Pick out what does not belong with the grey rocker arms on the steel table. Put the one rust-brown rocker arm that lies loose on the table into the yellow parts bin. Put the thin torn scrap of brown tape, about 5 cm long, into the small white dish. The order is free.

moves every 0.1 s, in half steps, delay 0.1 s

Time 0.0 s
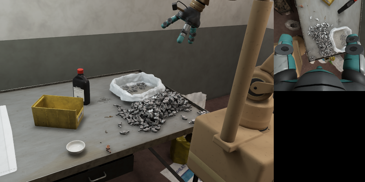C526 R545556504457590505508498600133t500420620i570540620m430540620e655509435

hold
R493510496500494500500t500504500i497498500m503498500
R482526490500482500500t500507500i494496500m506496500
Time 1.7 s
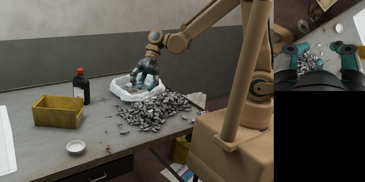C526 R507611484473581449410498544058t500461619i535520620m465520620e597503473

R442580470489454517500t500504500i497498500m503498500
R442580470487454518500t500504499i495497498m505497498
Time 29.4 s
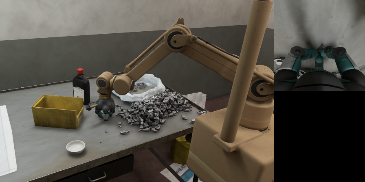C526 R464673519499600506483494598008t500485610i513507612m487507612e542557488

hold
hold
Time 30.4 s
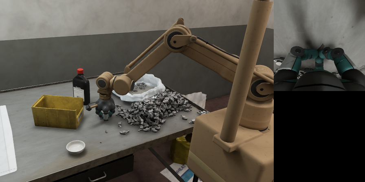C526 R464673519499600506483494598005t500486608i509505610m488507611e542557488

hold
hold
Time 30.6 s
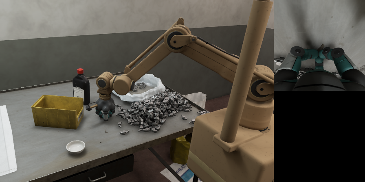C526 R464673519499600506483494598005t500486608i509505610m488507611e542557488

R500498500
R500492500
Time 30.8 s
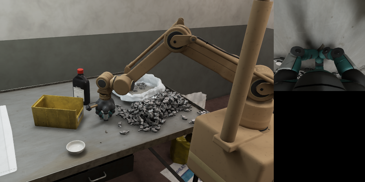C526 R464673519499600506483494598005t500486608i509505610m488507611e542557488

R500484500
R503478500
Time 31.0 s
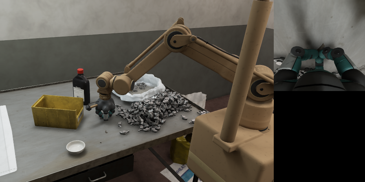C526 R464672519499600506483494598004t500486608i509505610m489507610e542556488

R501478498
R500480500
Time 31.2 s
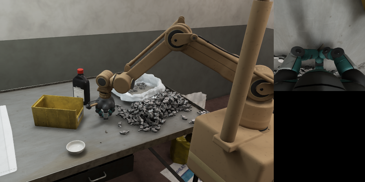C526 R464670519499600506483494598004t500486608i509505610m489507610e543555488

R500486500
hold
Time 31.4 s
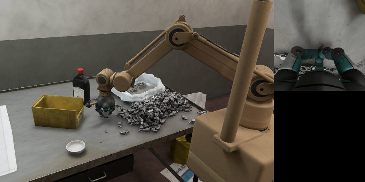C526 R464668519499600506483494598004t500486608i509505610m489507610e543553488

hold
hold
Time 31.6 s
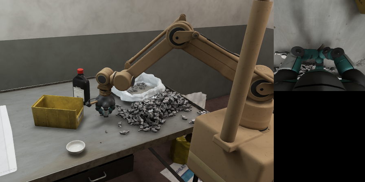C526 R464667519499600506483494598004t500486608i509505610m489507610e544553488

hold
R500486497
R498474490
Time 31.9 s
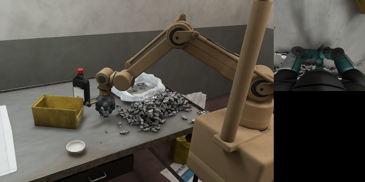C526 R464667519499600506483494598004t500486608i509505610m489507610e544553488

R490476468
R484486442497500500500
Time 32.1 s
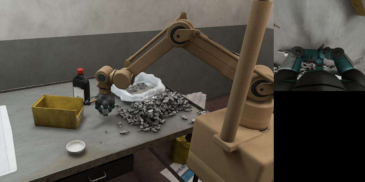C526 R464664517499600506483494598004t500486608i509505610m489507610e544551487

R476492420
R472494409497500500500
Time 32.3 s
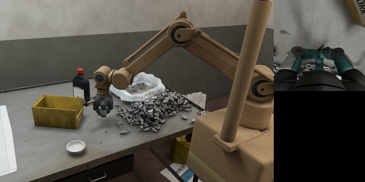C526 R462663510499600505483495598004t500486608i509505610m489507610e544550484

R470494405
R470494405497500500500
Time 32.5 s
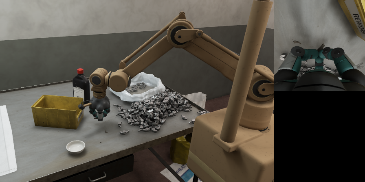C526 R459663500499600505483495598004t500486608i509505610m489507610e543550480

R470492405
R470492405497500500500
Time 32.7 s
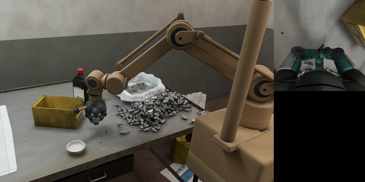C526 R455662490499600504483496598004t500486608i509505610m489507610e541550475

R470492405496500499500
R472494406
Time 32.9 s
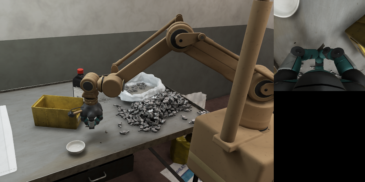C526 R452661480500600503483497599004t500486608i509505610m489507610e540551470

R473494407497500500500
R474494410
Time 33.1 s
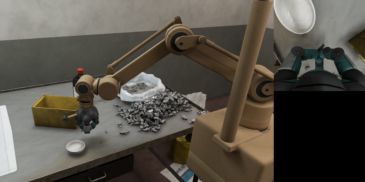C526 R449661470500600502483498599004t500486608i509505610m489507610e539553465

R475492421497498500500
R479494435
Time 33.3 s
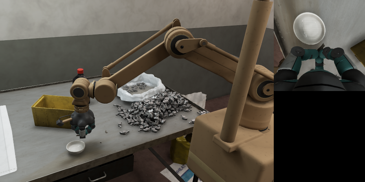C526 R446660460500600502483498599004t500486608i509505610m489507610e538554461

R486496454497500500500
R491498467
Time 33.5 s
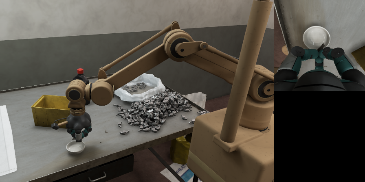C526 R444660454500600501482499598004t500486608i509505610m489507610e538556458

R496498483
hold
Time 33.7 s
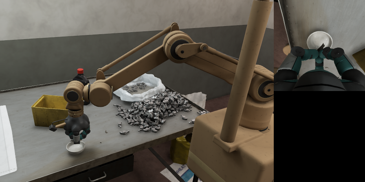C526 R443659451500600500483500598004t500486608i509505610m489507610e537557456

hold
hold
R498512499
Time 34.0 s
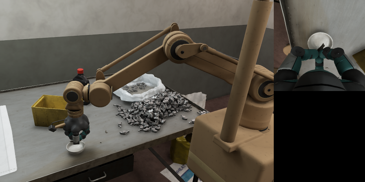C526 R443659451500600500483500598004t500486608i509505610m489507610e537557456

R497524497
R498528496
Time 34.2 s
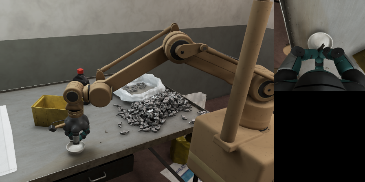C526 R443660451500600500483500598004t500486608i509505610m489507610e537558456

R500526497
R498520499
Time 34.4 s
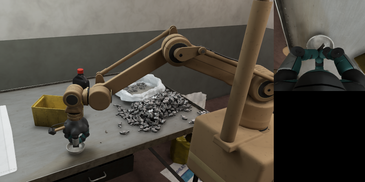C526 R442663451500600500483500598004t500486608i509505610m489507610e536560455

R498514499
R500506500
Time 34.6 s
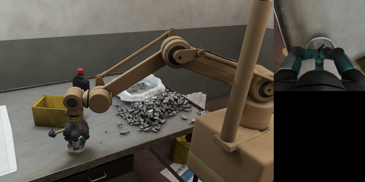C526 R442666450500600500483500598004t500486608i509505610m489507610e535562455

hold
hold
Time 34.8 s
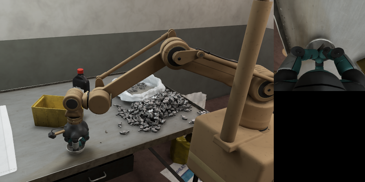C526 R442667450500600500483500598004t500486608i509505610m489507610e535563455

Rt500501500i498498498m501499499
R500496500t500499500i501500500m501500500
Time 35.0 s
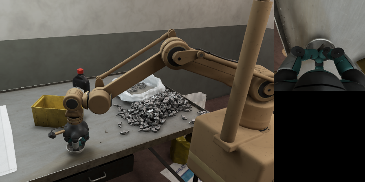C526 R442667450500600500483500598004t500486608i509505610m489507610e535563455

R502494501m499500500
R502492501
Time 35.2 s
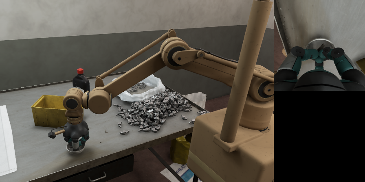C526 R442666450500600500483500598005t500486608i509505610m489507611e535563455

R502490501t500498500i501501501m498501501
R500488503
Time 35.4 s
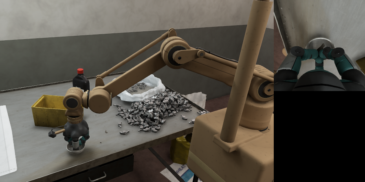C526 R442666451500600500483500598006t500485608i510506610m488507610e535562455

R499488507t500494501i505503503m494503499
R498490509t500491501i510506499m491505499
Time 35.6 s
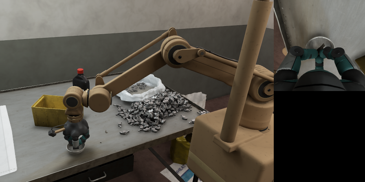C526 R442665451500600500483500598008t500484608i510506611m487507611e536562456

Rt500488501i514508501m489507500
Rt500488501i513508499m489506500
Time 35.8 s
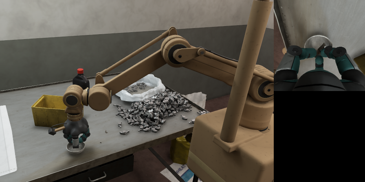C526 R442664452500600500483500598018t500479609i515509611m483510610e536561456

Rt500492501i509505499
Rt500497500
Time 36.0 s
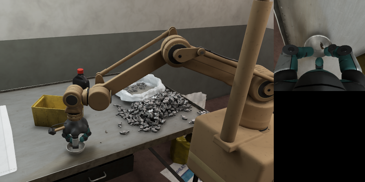C526 R442664452500600500483500598033t500472609i522513611m477513610e536561456

hold
hold
